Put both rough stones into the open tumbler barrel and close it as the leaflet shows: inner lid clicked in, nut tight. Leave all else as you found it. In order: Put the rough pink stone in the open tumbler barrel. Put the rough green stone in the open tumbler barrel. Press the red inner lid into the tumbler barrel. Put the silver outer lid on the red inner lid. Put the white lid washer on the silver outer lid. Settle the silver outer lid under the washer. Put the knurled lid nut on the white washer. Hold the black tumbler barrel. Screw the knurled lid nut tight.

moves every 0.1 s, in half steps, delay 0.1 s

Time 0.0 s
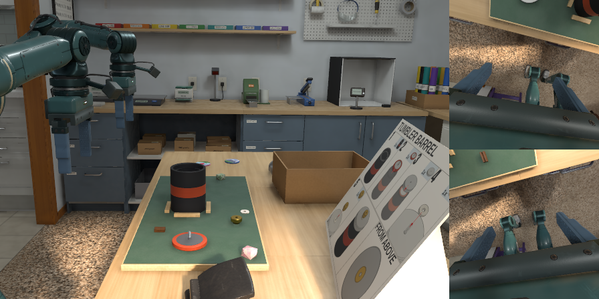C513 R432553438501600501503501400110e413514367 L432551530500600500504500400110e368487569

hold
B501501500
B503505500
B507511500
B510517500
B514522500
B516527500
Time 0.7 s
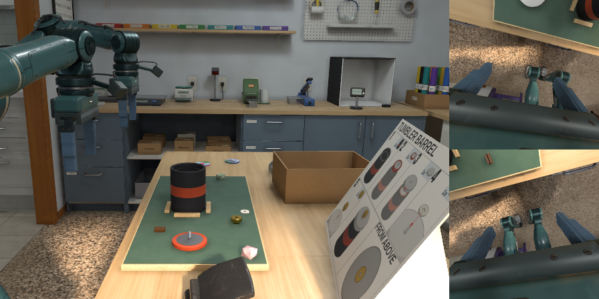C513 R434553442501600501503501400110e415514371 L434551534500600500504500400110e371487573

B519531500
B521534499
B522535499
B523537500
B523537500
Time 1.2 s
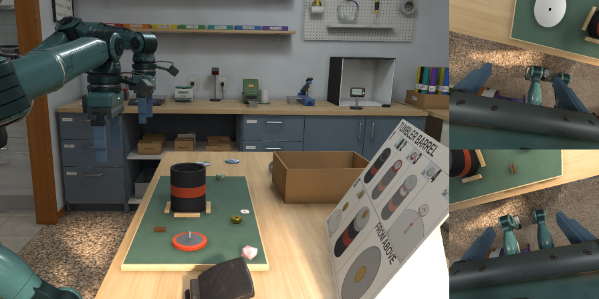C513 R443553459501600501503501400110e425514388 L444551551500600500503500400110e381487589

B523537500
B522536500
B521535500
B519532500
B517528499
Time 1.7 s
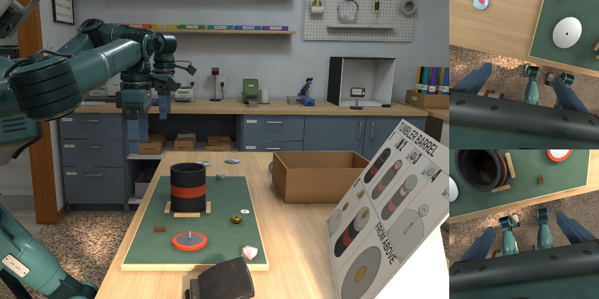C513 R455553478501600501503501400110e436514407 L455551570500600500504500400110e392487609

B515523499
B512519500
B508514500
B505508500
hold
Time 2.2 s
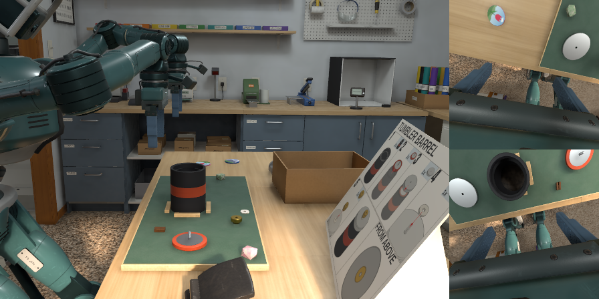C513 R462553490501600500503500400110e443514419 L462551582499600500503500400110e399487621

hold
hold
hold
hold
hold
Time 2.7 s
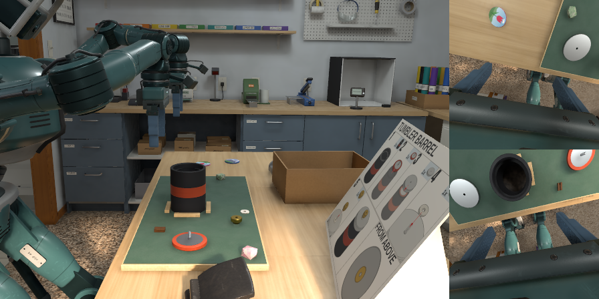C513 R462553491501600501503501400110e443514420 L463551583500600500503500400110e399487621

hold
L499498504500498500500
L500498510498496500500
L498494516498492498500
L497492524498490498500
L495490532497486497500e477504513
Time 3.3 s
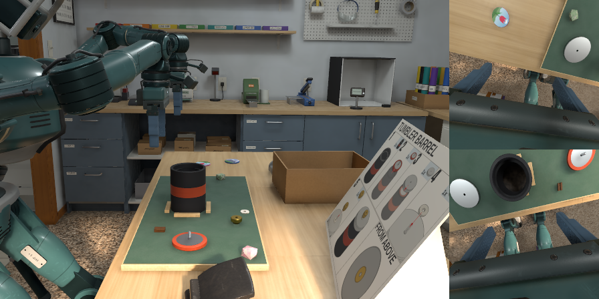C513 R462553491501600501503501400110e443514420 L462550585501600499507499400110e398488622

L495490540493482496500e467506517
L492488545493478496500e463510520
L489490551491476496500e460516524
L486492554489474495500e455522527
L483494556487474495500e455528527
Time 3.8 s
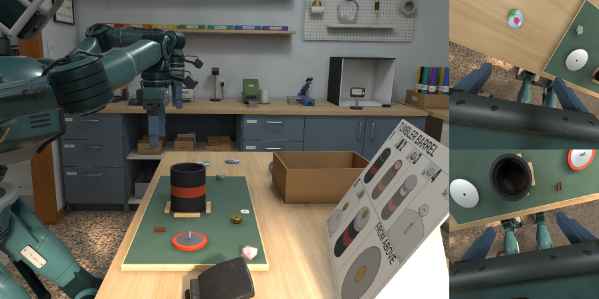C513 R462553491501600501503501400110e443514420 L460548597505600493525492404110e389491627

L481498555484472497500e453534528
L480502551482472498500e457540527
L481510547480472498500e457548527
L483516541476472499500e459558526
L483522531473474500500e466564523
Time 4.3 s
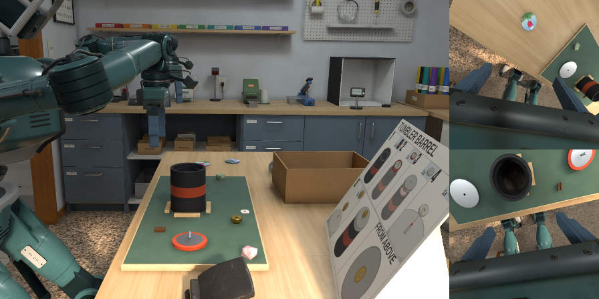C513 R462553491501600501503501400110e443514420 L455548610512597478548475416110e377501635

L487528522471476502500e473570521
L492534508469480501500e480576518
L499538494469484503500e495578513
L507538477468488505500e508582510
L515538462466494505500e521586505
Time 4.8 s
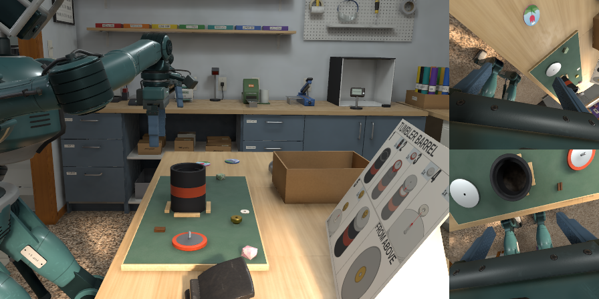C513 R462553491501600501503501400110e443514420 L454557612516588455563455436110e371520640

L522534448466498505500e535584498
L529528435470502508500e545576492
L535522424474508508500e561568485
L539514417478512507500e568554480
L542510411482512508500e573542475
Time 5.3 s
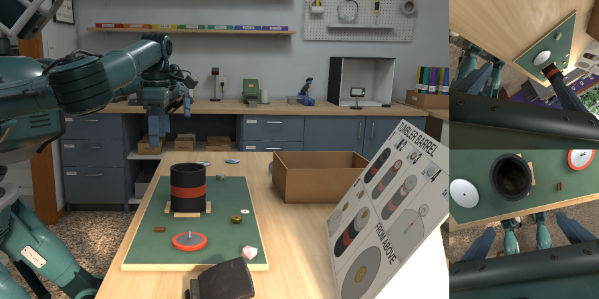C513 R462553491501600501503501400110e443514420 L461564595510573432565444449110e381541639

L542506411488514508500e578532470
L544502414494514507500e581516467
L545500418500512508500e582502465
L544496422505510507500e580486465
L541494425511510505500e578474462
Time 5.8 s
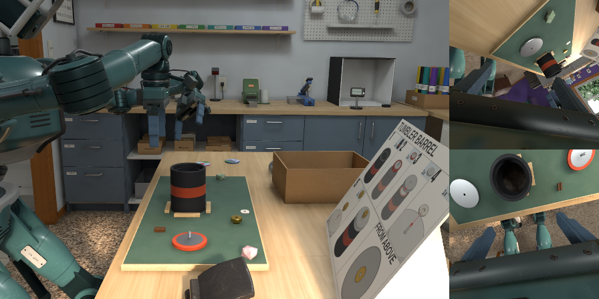C513 R462553491501600501503501400110e443514420 L472565573496569428563446444110e402547631

L540492433516510503500e570470460
L538490439518508502500e566460460
L535488444520508500500e560450460
L533484452525506497500e552444460
L532482460528504496500e546446459
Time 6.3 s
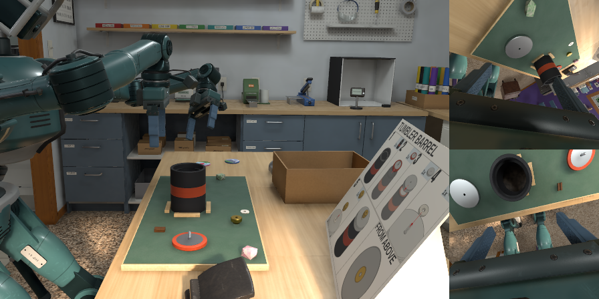C513 R462553491501600501503501400110e443514420 L482562556488579440559457431110e421538620

Re500500500 L530482468528502496500e540444460
L529486480530500496500e531442462
L529486488532498495500e525442463
L528488496534498493500e523446460
L527492506534498493500e519452461
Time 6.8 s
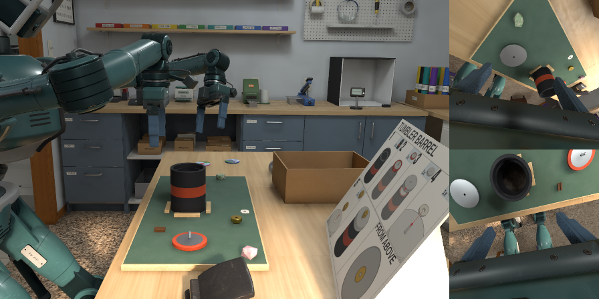C513 R462553491501600501503501400110e443513420 L490558550491593464557475422110e431523610

L528492514532496493500e514456466
L525492518530496492500e511462470
L521490517526496494500e506466475
L517490516522496495500e505472479
L515492516520496494500e504480482
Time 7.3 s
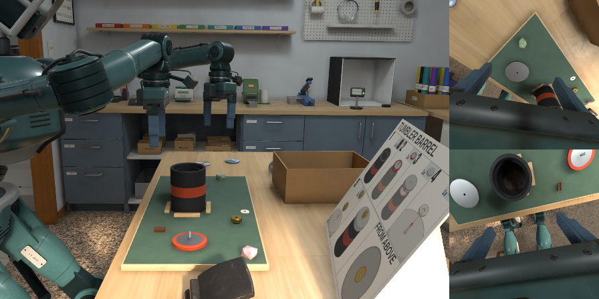C513 R462553491501600501503501400110e443514420 L497556554497600490559494419110e435512601

L511494513515498495500e503486486
L506494508509498498500e502490490
hold
L500498502
hold
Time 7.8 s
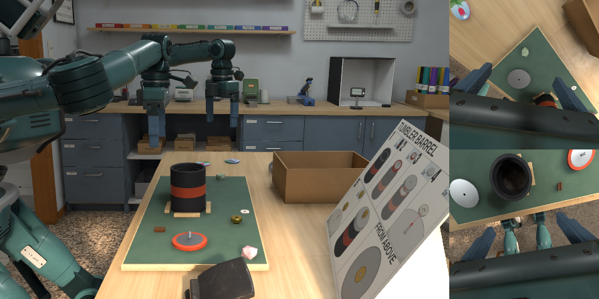C513 R462553491501600501503501400110e443514420 L499555556500600500560500420110e436509597

L500500500
hold
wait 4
R518512482500506500460 L500524498502500498460
R538524459500512500460 L500552498502500498460
R557536439500518500460 L502580498500500500460
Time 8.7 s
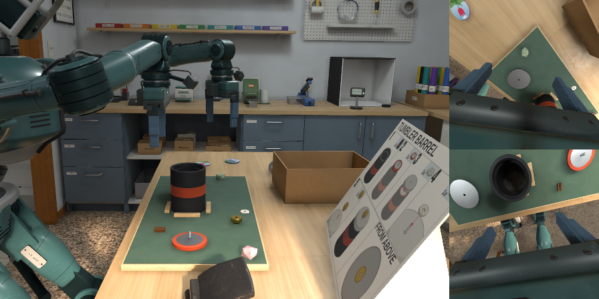C513 R463553490501600501502501400104e443515419 L498556556500600500560500420106e436509598

R567542429500522500460 L502594498500500500460
R570544425500524500460 L502600500500500500460e507540504
R570546425500524500464 L502596500500500500462e506536501
R572544426500524500500 L500578500
R572544424498524500500 L500556498
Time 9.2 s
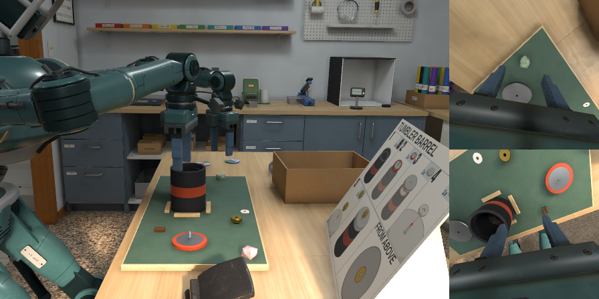C513 R482565470500600501480501402054e439522409 L499582555500600500560500420056e437521599

R572546424498524500500 L500528498
R570544425500522500500 L500508500
R570544425500522500500
R572544426498524500500
R572546426498524498500
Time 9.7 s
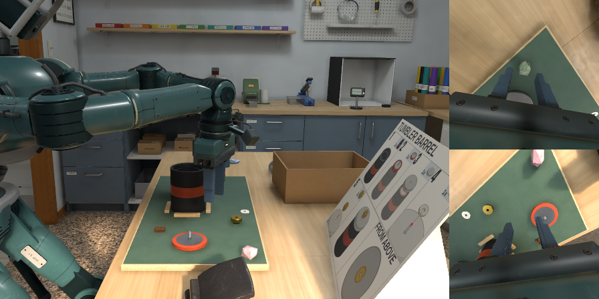C513 R501577450499600500460500408041e440528409 L499587555500600500560500420041e438523599

R569542431500522498500
R556534441500518498500
R544524459498514500500
R525514479
hold
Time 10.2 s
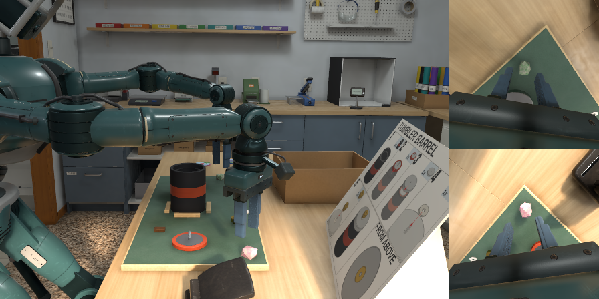C513 R516586435499600500445499416041e444531417 L499587555500600500560500420041e438523599

R500500502500500498500
R500498502
R500502500 L500504500
R499520496 L500524498
R496538491 L501544496
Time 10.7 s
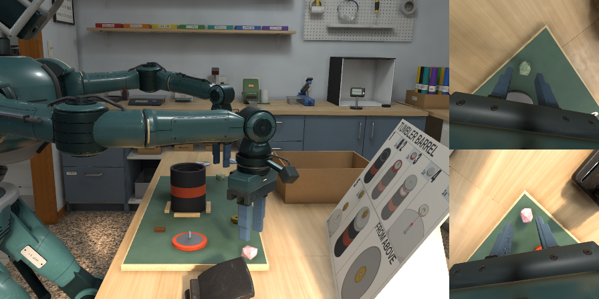C513 R516586435500600500445500416041e443531416 L499587555500600500560500420041e438523599

R498548491 L501552496
R499544496 L500546498
R500526500 L500528500
hold
R500500502
